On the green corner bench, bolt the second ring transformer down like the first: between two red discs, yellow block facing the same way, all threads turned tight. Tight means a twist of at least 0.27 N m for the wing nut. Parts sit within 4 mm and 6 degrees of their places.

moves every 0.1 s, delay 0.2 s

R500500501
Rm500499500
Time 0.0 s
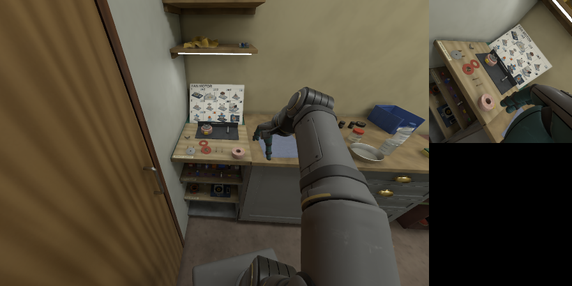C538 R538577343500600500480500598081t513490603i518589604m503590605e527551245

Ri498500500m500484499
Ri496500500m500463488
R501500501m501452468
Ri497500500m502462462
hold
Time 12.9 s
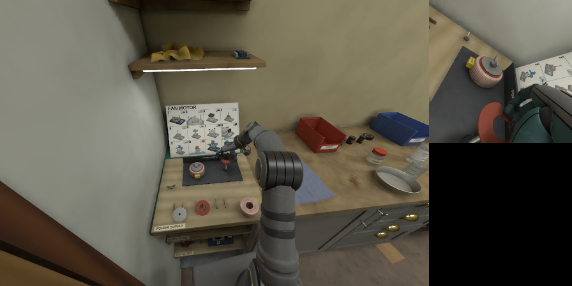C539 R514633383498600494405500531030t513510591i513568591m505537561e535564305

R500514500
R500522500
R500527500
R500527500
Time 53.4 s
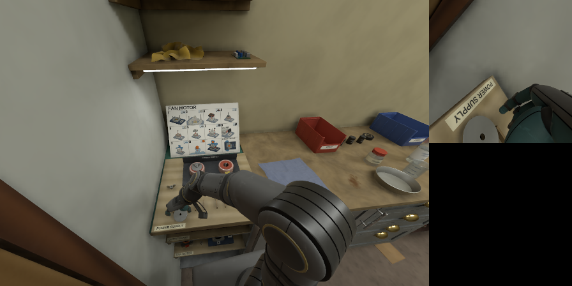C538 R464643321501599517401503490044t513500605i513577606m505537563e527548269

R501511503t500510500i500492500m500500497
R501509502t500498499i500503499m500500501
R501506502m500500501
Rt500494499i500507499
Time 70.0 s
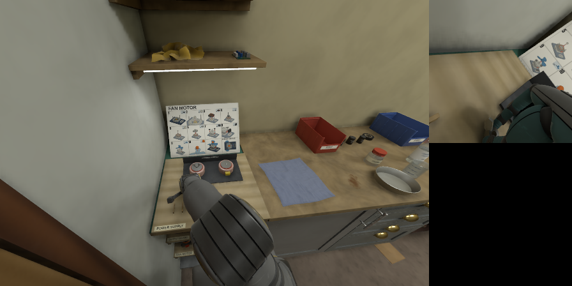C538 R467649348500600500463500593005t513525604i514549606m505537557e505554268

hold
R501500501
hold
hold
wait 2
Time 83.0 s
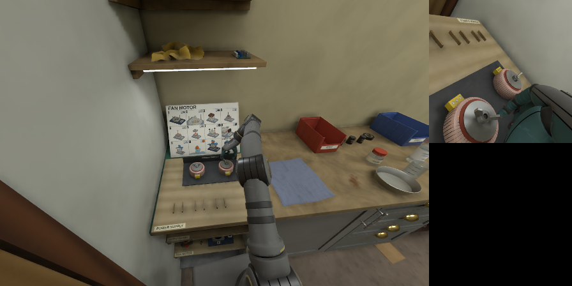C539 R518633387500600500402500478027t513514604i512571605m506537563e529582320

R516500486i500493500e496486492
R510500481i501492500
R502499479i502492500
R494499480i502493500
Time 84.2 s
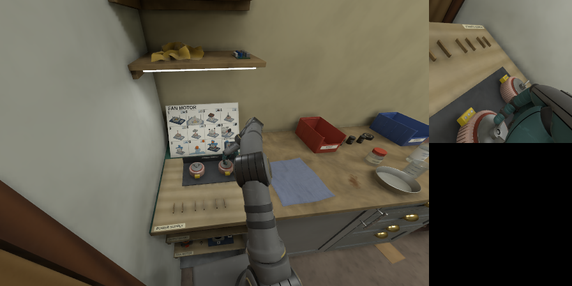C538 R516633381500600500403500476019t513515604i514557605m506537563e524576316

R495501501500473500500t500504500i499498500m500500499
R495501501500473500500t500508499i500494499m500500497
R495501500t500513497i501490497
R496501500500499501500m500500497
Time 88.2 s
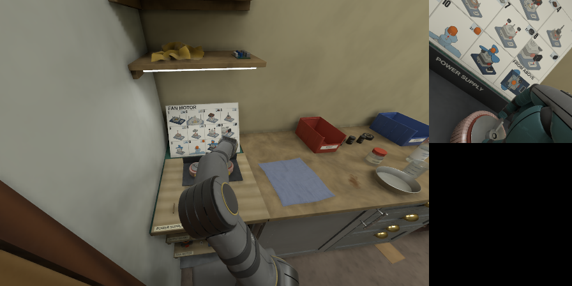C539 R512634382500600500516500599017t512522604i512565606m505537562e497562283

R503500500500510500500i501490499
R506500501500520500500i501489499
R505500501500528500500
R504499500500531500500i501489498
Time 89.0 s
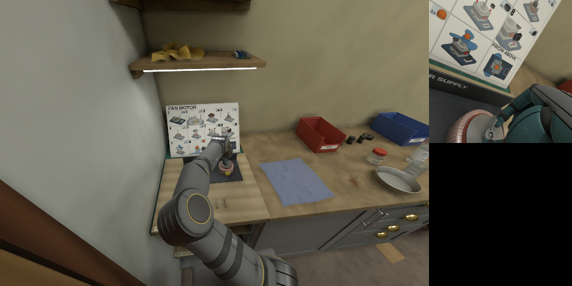C538 R514634383499600500556500583010t513522604i513552604m505537562e482578284

R502500500500531500500i499504501e490533517
R502500500500531500500i499505501
R501500500500532500500i499504501
R501500501500532500500
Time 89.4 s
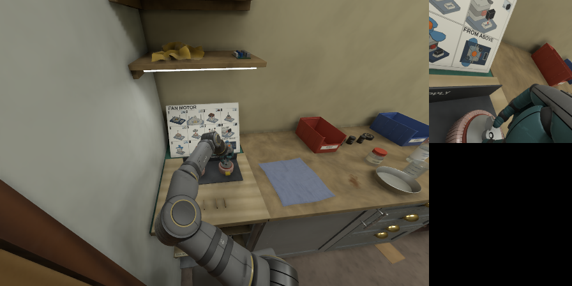C538 R514634383500600500583500555011t513522604i513554605m505537562e478589290

R502500500500531500500
R502500500499531500500i500501500
R502500500500531501500
R502500500500530501500
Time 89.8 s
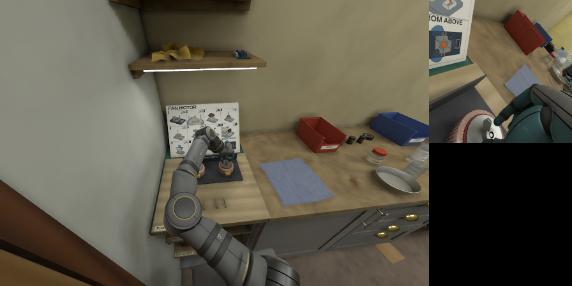C539 R514634383500600500598500519012t513522604i513556605m505537562e480595298

R502500500500522500500
hold
hold
hold
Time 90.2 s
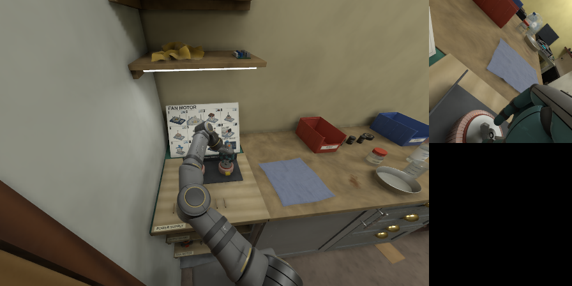C539 R515634382500600500599500487012t513522604i513557605m505537562e485597306

R500497499500483501500
R500495499500466501500e479489468
R499491499500450501500e476480456
R500488499500443500500e484471455
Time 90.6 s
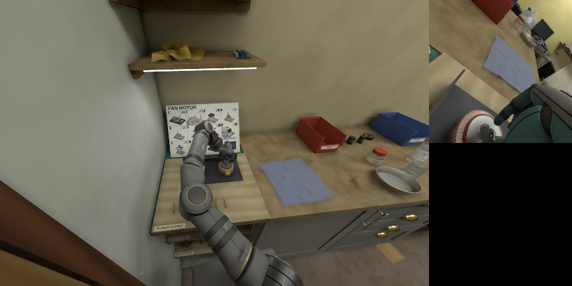C539 R514634382499600500600501496012t513522604i513557605m505537562e482595301

R501488500501440500500
R501491500501439500500
R501495501501439499500
R501498501501439499500
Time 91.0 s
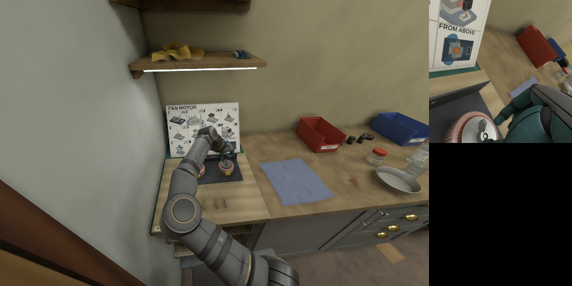C538 R514630382498600499580502560012t513522604i513557605m505537562e480582286

R500501500500439500500
R500501500500439500500e578446505
R500498501501439500500
R500497501502438500500
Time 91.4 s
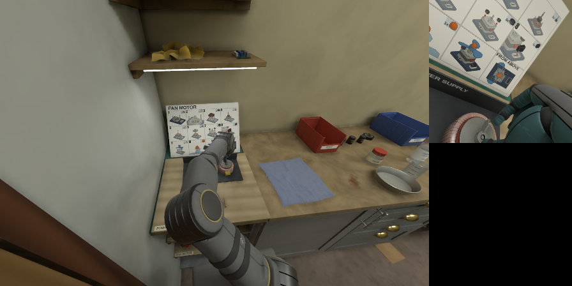C538 R514630382499600498517502598012t513522604i513557605m505537562e501559283

R500496501502438501500e537499526
R500497501501442501500
R500499501500459501500
R501502500500479501500
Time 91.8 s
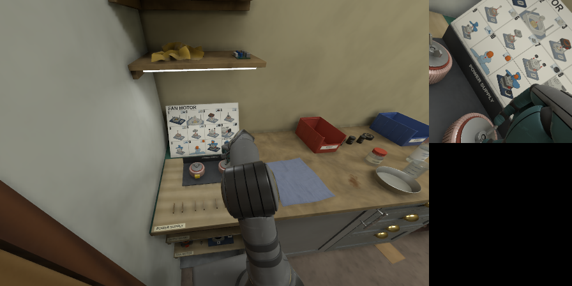C538 R513629382500600500446500584013t513522604i513557605m505537562e517557291

R501506499
R500510499
R500512500
R501511501
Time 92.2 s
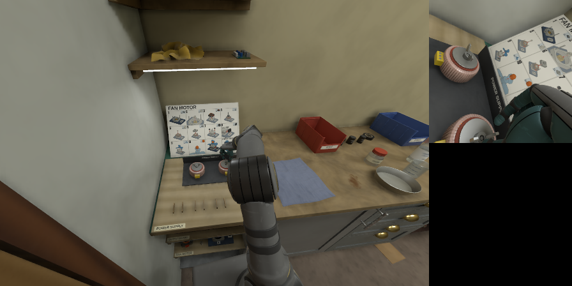C538 R513630382500600500425500566013t513522604i513557605m505537562e518558295

hold
R501503500
hold
hold
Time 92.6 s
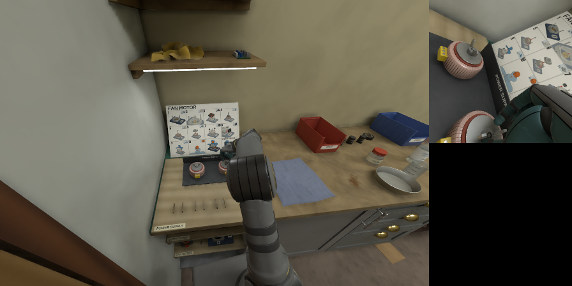C539 R513633382499600500425500566013t513522604i513557605m505537562e518559296

hold
R501500501500518500500
R501500501500536500500
R501499500500550500500
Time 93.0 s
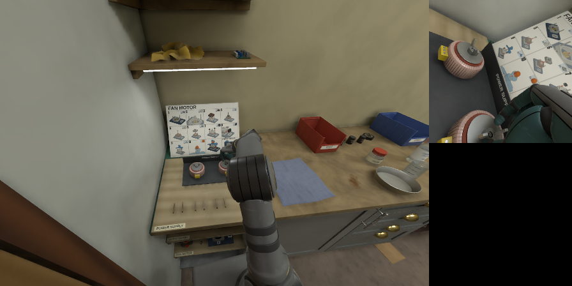C539 R513634382500600500428500570013t513522604i513557605m505537562e517559295

R501499500500552499500e474496474
R500500501500547500500
R500499501500540499500t503500501
R501499501500535500500t506500501
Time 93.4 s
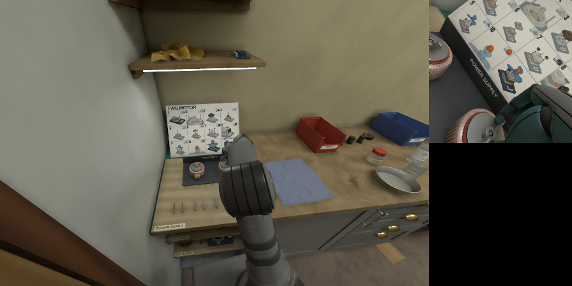C538 R514634382500600499480501598013t508521604i514557605m505537562e510556286

R501499501500532500500t507500501
R501499501501526500500t508500501
R501499501501519499500t510501500i498500500
R501499501500514500500t511501500
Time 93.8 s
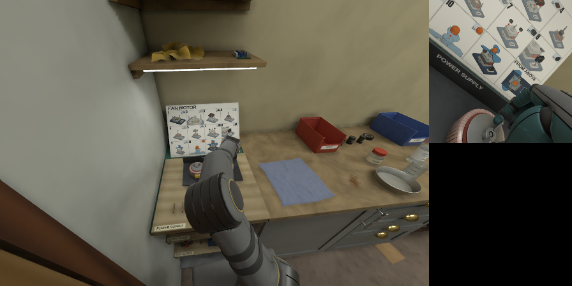C539 R514634382499600499519501598014t507521604i514557605m505537562e496563283

R501499500500512500500t513502500
R501500500500497500500
Rt514502500i497501500
Rt515502500
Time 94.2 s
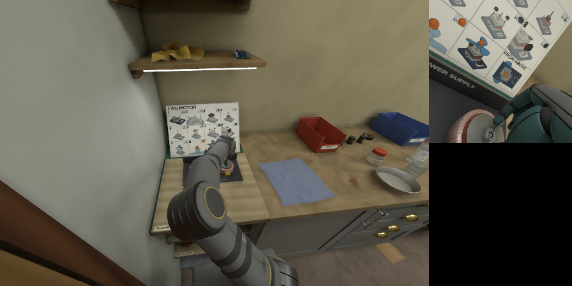C539 R514634382500600500530500595014t507520604i514557606m505537562e492566283

Rt514503499
Rt514503499
R501499500500492500500t515503499i497500499
R501499500499474500500
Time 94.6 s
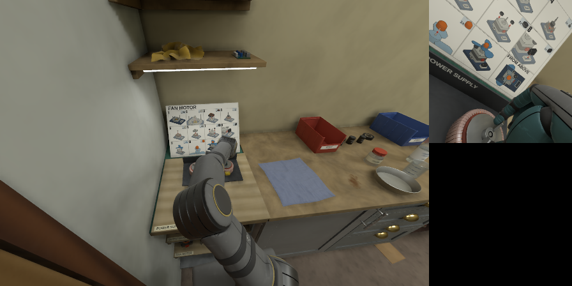C539 R514634382500600500524500597014t510521604i513557606m505537562e494564283

R500495500500460500500t515503499
R500487501500455500500t514503499e554478508
R498477500501463500500t511496500i498507500
R498469498501478500500t507489500i499512500
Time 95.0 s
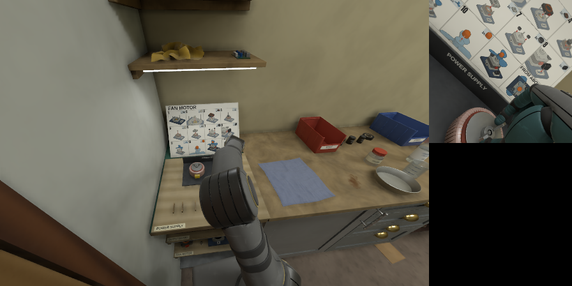C539 R514633382500600499484501599013t519521604i512557605m505537562e510556285

R500466493t498483500i500516500
R503464488t490486500
R503465484t488491500
R503470483i501502500
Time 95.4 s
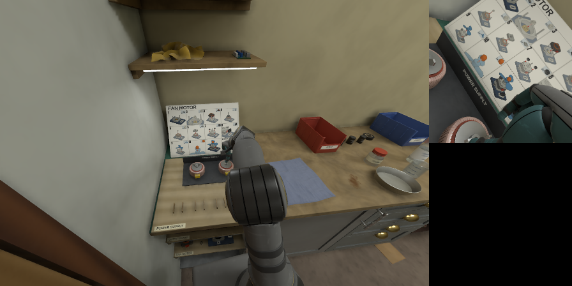C539 R514621380500600500465500594034t522508604i512572605m505537562e518553282

R502479486t495499500
R502489492
hold
hold
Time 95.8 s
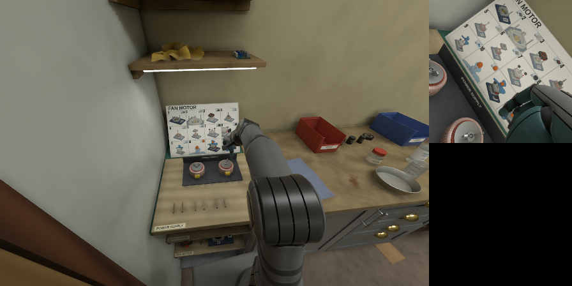C538 R514613375500600500466500594038t513504604i513574605m505537562e524550275

hold
hold
hold
hold
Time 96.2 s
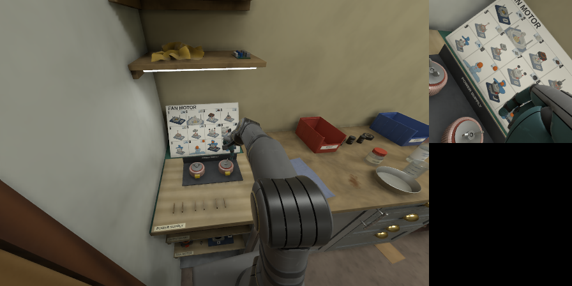C538 R515613375500600500466500594038t513504604i513574605m505537562e525550275

hold
hold
hold
hold
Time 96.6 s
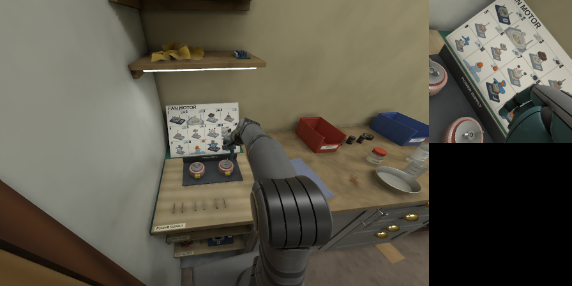C538 R515613375500600500466500594038t513504604i513574605m505537562e525550275

done
